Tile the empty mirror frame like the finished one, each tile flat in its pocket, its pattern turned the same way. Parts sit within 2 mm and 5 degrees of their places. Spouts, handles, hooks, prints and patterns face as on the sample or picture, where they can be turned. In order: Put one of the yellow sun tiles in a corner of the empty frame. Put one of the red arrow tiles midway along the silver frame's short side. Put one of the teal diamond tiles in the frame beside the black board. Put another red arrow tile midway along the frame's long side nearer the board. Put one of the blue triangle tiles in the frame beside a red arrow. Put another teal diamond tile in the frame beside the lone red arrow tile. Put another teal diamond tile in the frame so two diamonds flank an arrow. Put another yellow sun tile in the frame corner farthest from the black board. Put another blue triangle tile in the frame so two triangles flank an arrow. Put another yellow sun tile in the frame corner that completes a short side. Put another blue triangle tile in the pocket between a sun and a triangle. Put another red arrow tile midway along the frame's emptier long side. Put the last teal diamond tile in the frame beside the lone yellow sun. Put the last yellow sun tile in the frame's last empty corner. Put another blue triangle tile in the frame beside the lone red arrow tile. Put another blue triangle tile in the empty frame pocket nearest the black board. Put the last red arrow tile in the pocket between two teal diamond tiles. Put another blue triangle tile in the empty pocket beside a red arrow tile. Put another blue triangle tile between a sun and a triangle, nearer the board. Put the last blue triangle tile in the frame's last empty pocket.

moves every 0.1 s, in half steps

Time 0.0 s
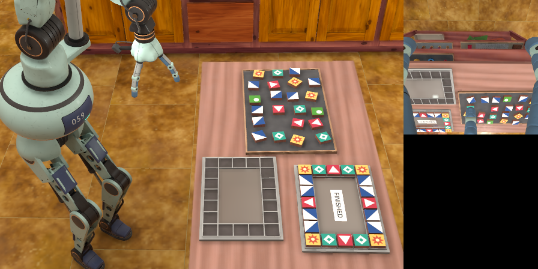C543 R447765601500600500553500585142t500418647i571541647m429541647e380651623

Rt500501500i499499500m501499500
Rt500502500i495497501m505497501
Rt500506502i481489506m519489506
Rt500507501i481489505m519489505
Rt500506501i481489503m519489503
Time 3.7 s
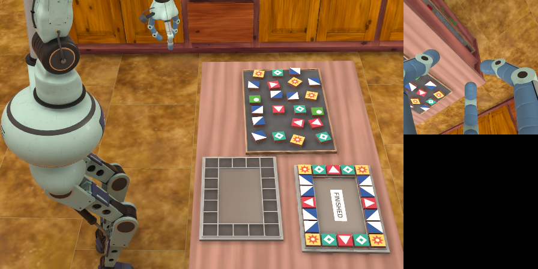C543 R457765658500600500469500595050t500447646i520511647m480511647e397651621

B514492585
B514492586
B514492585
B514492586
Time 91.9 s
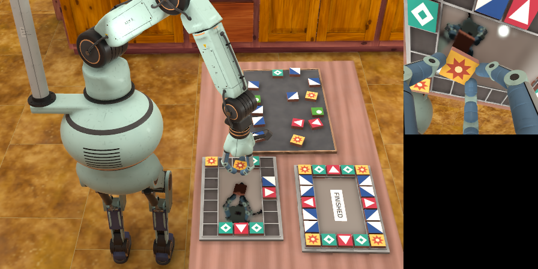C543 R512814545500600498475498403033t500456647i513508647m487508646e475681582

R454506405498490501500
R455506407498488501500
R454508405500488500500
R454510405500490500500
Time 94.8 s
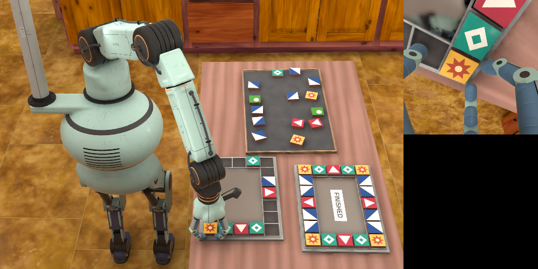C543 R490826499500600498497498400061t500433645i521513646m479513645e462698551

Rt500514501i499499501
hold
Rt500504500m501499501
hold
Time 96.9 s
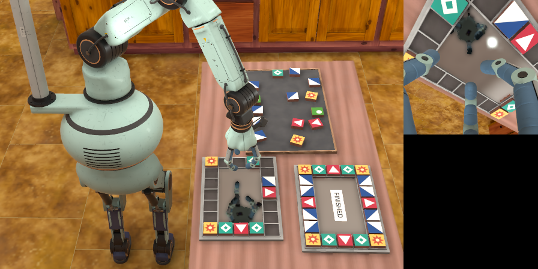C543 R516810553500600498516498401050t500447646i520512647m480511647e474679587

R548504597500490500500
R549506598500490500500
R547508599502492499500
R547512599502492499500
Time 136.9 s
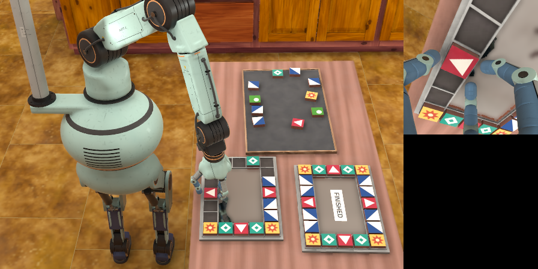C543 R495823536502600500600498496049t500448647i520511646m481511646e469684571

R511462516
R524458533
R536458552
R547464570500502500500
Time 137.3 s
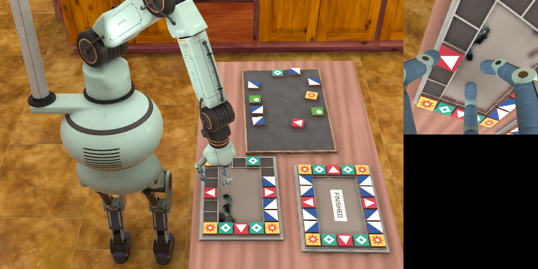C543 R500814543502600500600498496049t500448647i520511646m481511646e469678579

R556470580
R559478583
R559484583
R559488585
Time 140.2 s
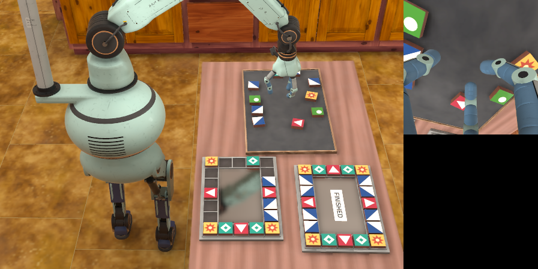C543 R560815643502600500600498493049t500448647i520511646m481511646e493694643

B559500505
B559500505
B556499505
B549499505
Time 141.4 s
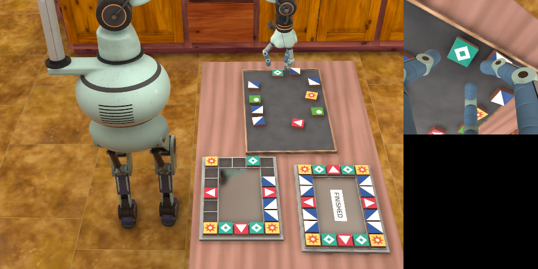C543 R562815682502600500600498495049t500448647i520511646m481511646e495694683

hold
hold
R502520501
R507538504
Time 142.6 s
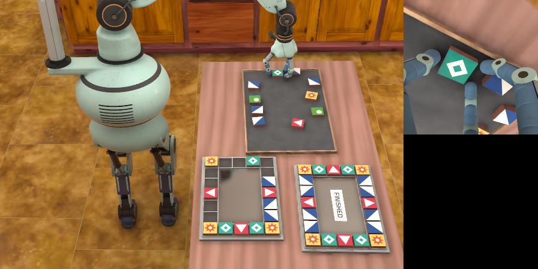C543 R563826682502600500600498495049t500448647i520511646m481511646e499702684

hold
hold
hold
R500500498
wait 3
Rt500509500i494496500m506496500
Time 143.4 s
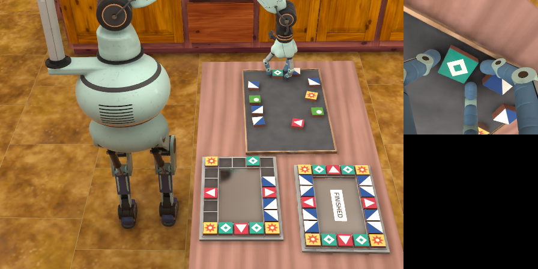C543 R563826682502600500600498495048t500448647i520511646m481511646e499702684

hold
Rm505497500
Rt500503500i497499500
Rt500505500i496498500m503498500
Rt500506499i495497499m504497499
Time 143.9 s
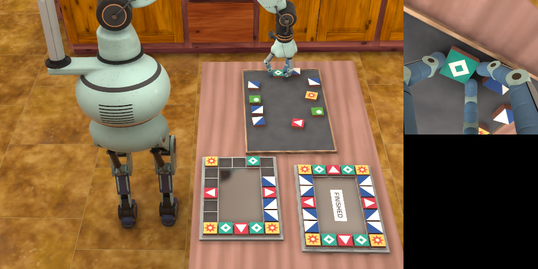C543 R563826682502600500600498495036t500455647i514509647m486509647e499702684

Rt500507499i495496499m505496499
Rt500508498i495495498m504495498
Rt500508498i497494498m503495497
Ri499494497m502494496
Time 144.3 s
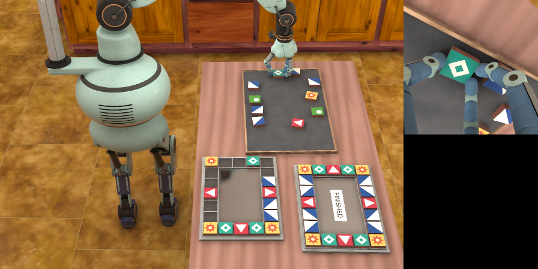C543 R563826682502600500600498495032t500456646i512508647m488508647e499702684

hold
hold
R500486500
R500470498
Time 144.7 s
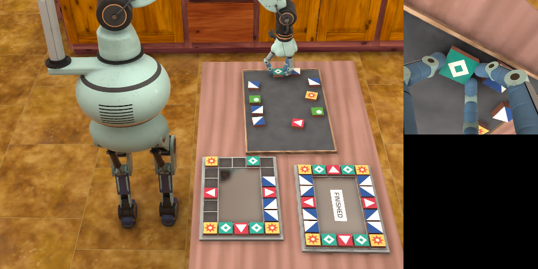C543 R563824682502600500600498495032t500456646i512507646m488507645e499701684

R493464489500494500500
R486464477500484500500
R477466458500476500500
R466472438500468500500
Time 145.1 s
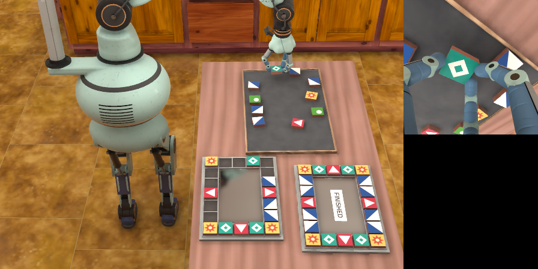C543 R559817675503600500600497509032t500456646i512507646m488507645e495694681

R458478422500466502500
R452482413499466502500
R451486411498466500500
R449488410500464500500
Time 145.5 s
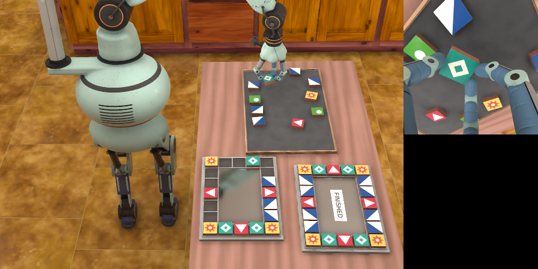C543 R548813657503600501594497534032t500456646i512507646m488507645e491686671

R448492408500464500500
R451494409498466500500
R451498409498466500500
R451498411498466500500
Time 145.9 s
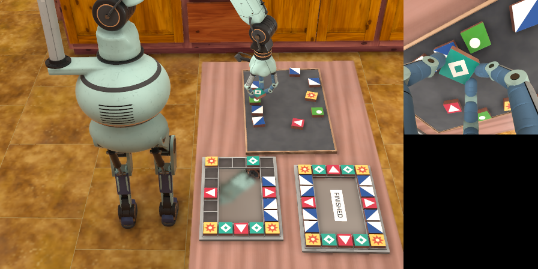C543 R537812637503600502582497557032t500456646i512507646m488507645e487681660

R451500409499464502500
R451500409499464502500
R451502409498466500500
R449504412500466500500
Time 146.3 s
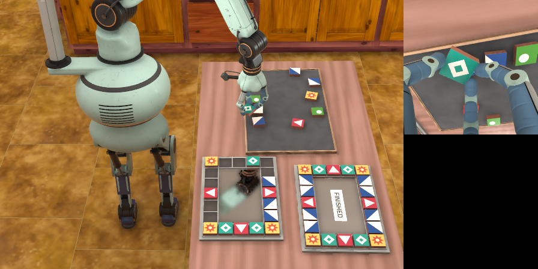C543 R526812617502600502564497577032t500456646i512507646m488507645e483680648

R449506410500464500500
R451506409498464500500
R451508409498466500500
R451510411498466500500
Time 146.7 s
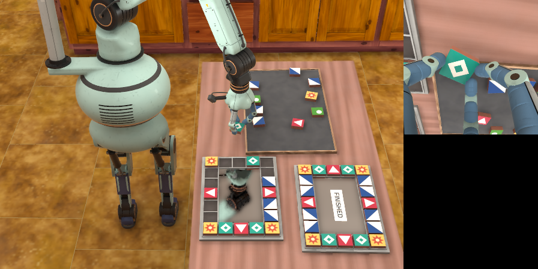C543 R515814597501600503541497591032t500456646i512507646m488507645e478681634

R449514410498466500500
R452516413498466500500
R459518426498464500500
R467518440498466500500
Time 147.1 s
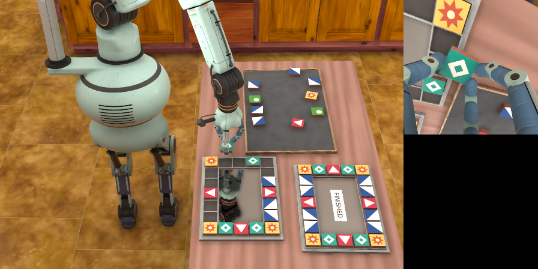C543 R505817580501600503516497599032t500456646i512507646m488507645e473685621

R478520460498472500500
R488518476498480500500
R495512489
R499504496500498500500
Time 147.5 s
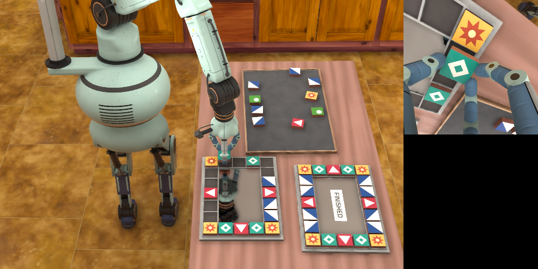C543 R503821575500600502504498600032t500456646i512507646m488507645e472688616

hold
hold
R501506498
R503512495
R503516495
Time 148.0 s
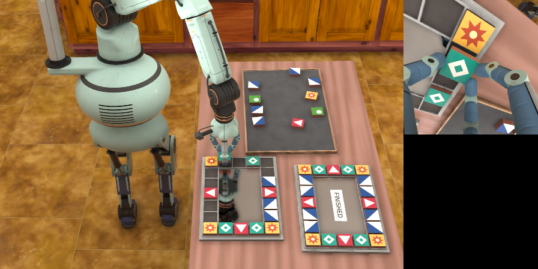C543 R503822575500600502504498600032t500456646i512507646m488507645e473689616

R501516498
R500514500
R500512500
R500508500
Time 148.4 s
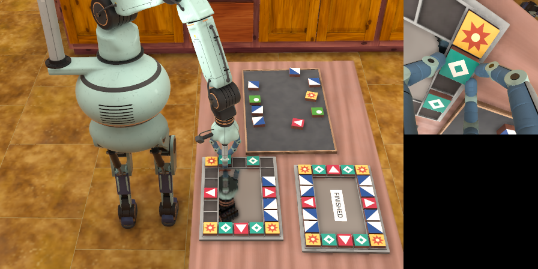C543 R503825574500600502504498600032t500456646i512507646m488507645e474692614

R500506500
hold
hold
hold
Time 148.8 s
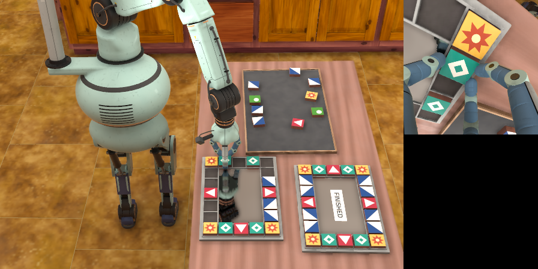C543 R503826574500600502504498600032t500456646i512507646m488507645e474692614

Rt500488500i509505500m492504499
Rt500481499i508504499
Rt500477498i508505499m492505499
Rt500497500i504503500m494504501
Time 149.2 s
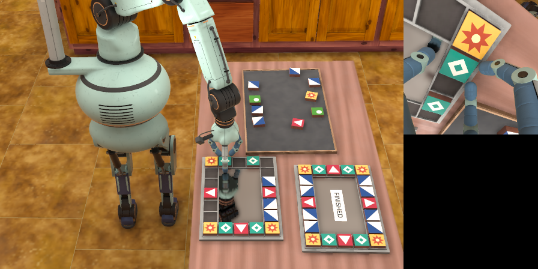C543 R503826574500600502504498600055t500438646i519511645m481511644e474692614

Rt500508501i501501501m498501502
Rt500511501m500500502
Rt500507500i499499501
Rt500503500
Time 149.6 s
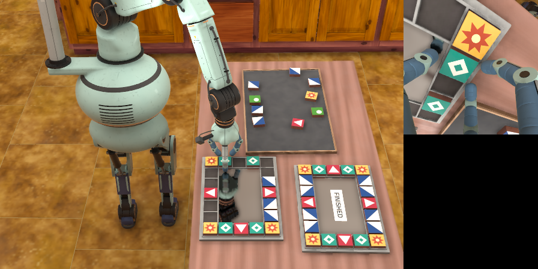C543 R503826574500600502504498600052t500446646i520512646m479512646e474692614

hold
hold
R500486500
R500472502
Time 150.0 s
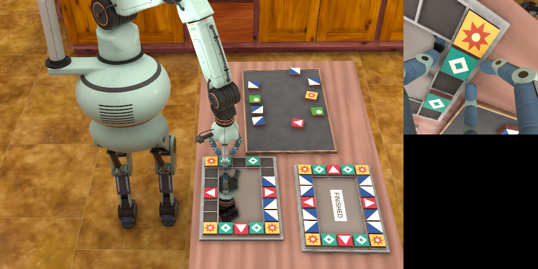C543 R503824574500600502504498600050t500447647i520511646m479512646e474691615

R506464507500502500500
R516462515
R532462531500504500500
R551462547500506500500
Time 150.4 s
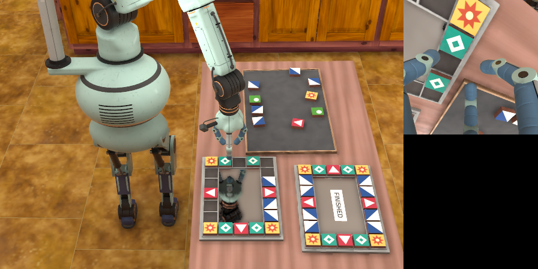C543 R508816579500600502507498600050t500447647i520511646m479512646e473686620

R564468560500506500500
R573474569500506500500
R577480571502508500500
R578484573502508500500
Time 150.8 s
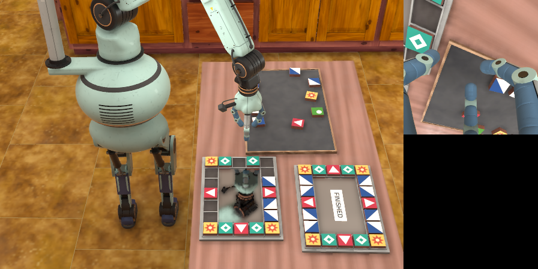C543 R524810594500600502512498599050t500447647i520511646m479512646e479684631

R577490571500506500500
R576494572500506500500
R578496573502506500500
R578496571502506500500
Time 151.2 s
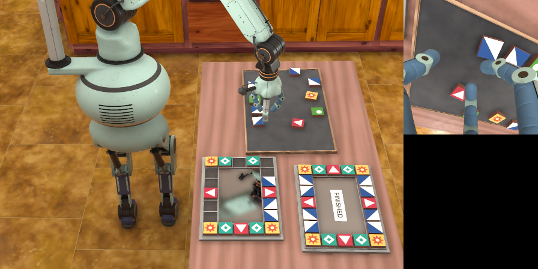C543 R541809610500600502517498599050t500447647i520511646m479512646e486686641

R578498573501506498500
R576500572500506498500
R578502573500506500500
R578504571502506500500
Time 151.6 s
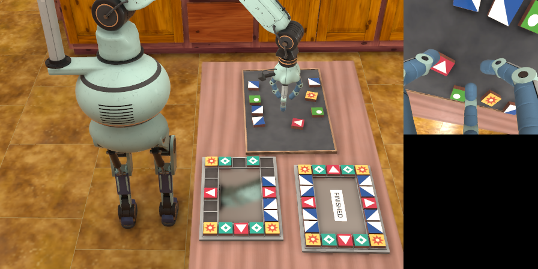C543 R558809626500600502521498598050t500447647i520511646m479512646e493692651

R578508571501506498500
R576510572500508498500
R576512572500508500500
R576516572502506500500
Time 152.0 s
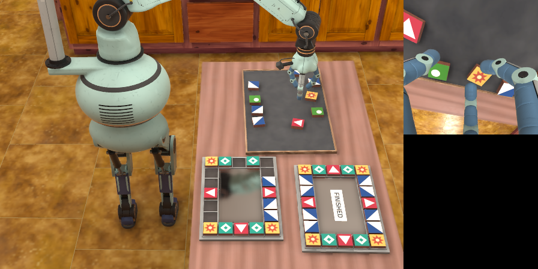C543 R575811641500600502527499596050t500447647i520511646m479512646e501704658

R564520560501506498500
R551520547501506498500
R535520533
R521520517500504500500
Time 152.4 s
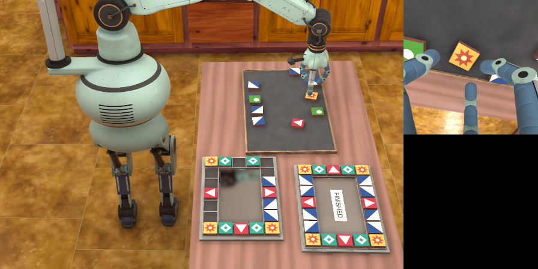C543 R585816651500600502530498595050t500447647i520511646m479512646e506717662

R510512508
hold
hold
hold
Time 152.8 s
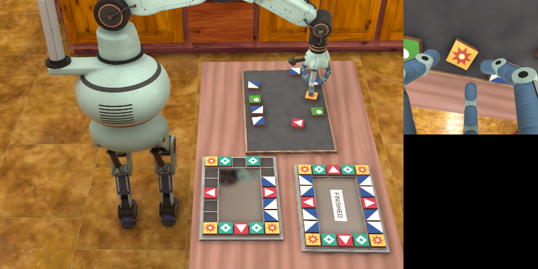C543 R586817651500600502531498595050t500447647i520511646m479512646e507720663

R500522502
R500544506500498500500
R500542506
R500528502
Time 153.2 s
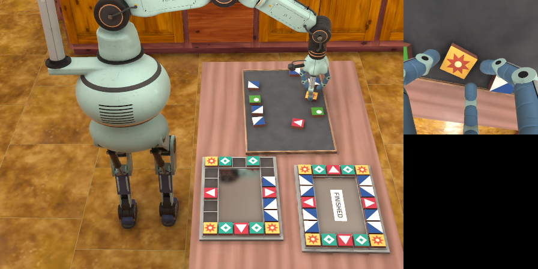C543 R586824652500600502530498595050t500447647i520511646m479512646e508724663

R500520500
R502512500
R500506500
hold
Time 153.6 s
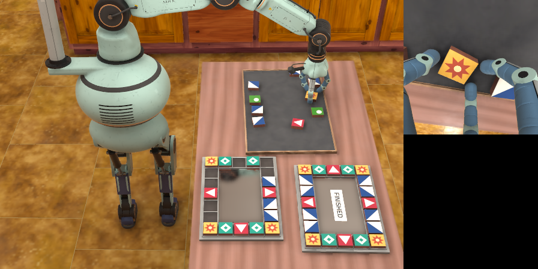C543 R586826652500600502530498595050t500447647i520511646m479512646e508726663

hold
hold
Rt500509500i493496500m507496500
hold
Rt500507500
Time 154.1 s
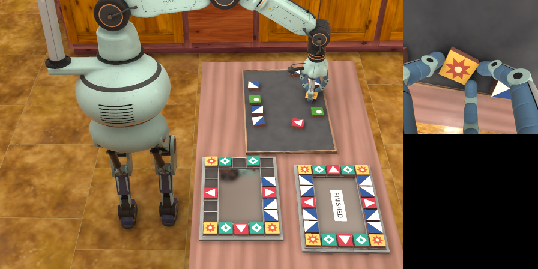C543 R586826652500600502530498595038t500455647i515509647m485509646e508726663

Rt500503500m503498500
Rt500505500i497498500
Rt500507500i497497500m503498501
Rt500508499i496496499m503497500
Ri497495498m504496499
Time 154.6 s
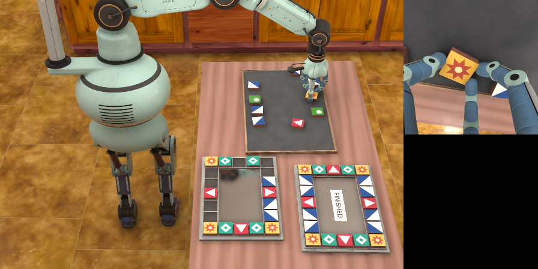C543 R586826652500600502530498595034t500456647i513509648m487508648e508726663

Rt500509498m503495498
Ri498494496m503495497
hold
hold
R500486500
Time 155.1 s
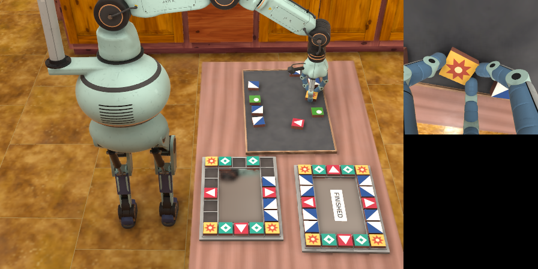C543 R586826652500600502530498595033t500456647i513508646m488508647e508726663

R500470498
R493462489500498500500
R486462477500496500500
R472466455500494500500
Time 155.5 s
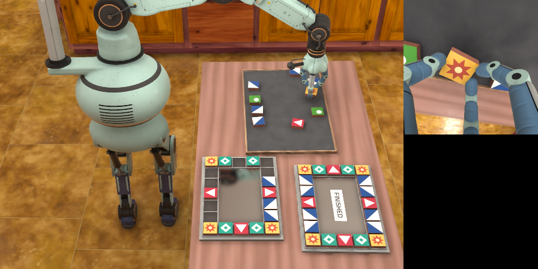C543 R584819650501600502529498596033t500456647i513508646m488508647e507719662

R460472438500492500500
R450476422500492500500
R445482413500492500500
R442490409500492500500
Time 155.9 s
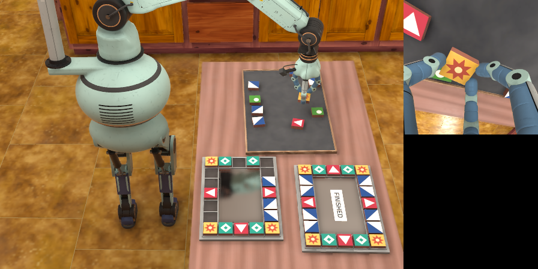C543 R574814633501600502523498597033t500456647i513508646m488508647e502707654

R442494407500492502500
R441496405499492502500
R442500407498492500500
R442502409500492500500
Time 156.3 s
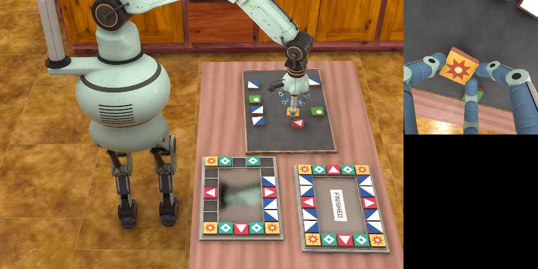C543 R561813613501600502517498599033t500456647i513508646m488508647e496701643

R442504407500492500500
R442506407498492500500
R442510409499492502500
R442514407499492502500
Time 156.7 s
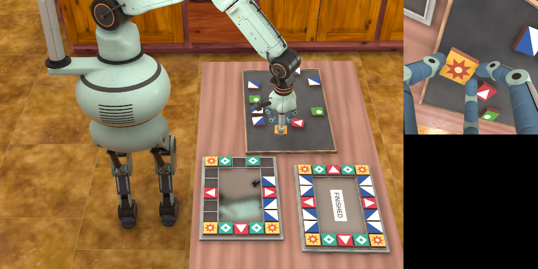C543 R548814593501600502511497599033t500456647i513508646m488508647e491700632

R445518411500492500500
R453520425500492500500
R463522441498494500500
R476522461498494500500
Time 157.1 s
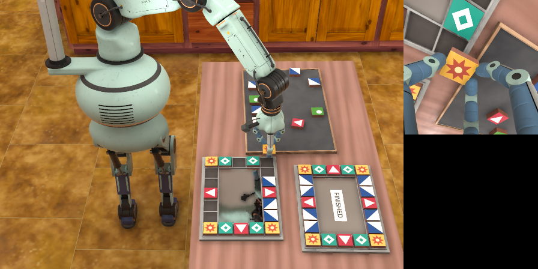C543 R538819576500600503505497600033t500456647i513508646m488508647e487703621

R486522477
R493514489
hold
hold
